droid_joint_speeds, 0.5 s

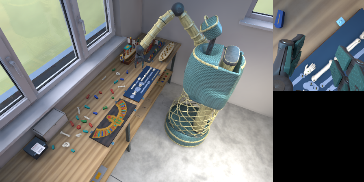R joints 141 -5 35 104 -39 -47 121, 676 74 128, 9 -14 -99, -88 -48 -1, 60. Torso joints 524. Base. Camera 42 1448 1348, 29 -61 -73, -90 -44 1

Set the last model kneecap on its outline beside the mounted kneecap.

[0.13, 0.34, -0.05, 0.11, -0.36, -0.04, -0.71, 0.46, 0.000, 0.000, 0.000, 0.000]
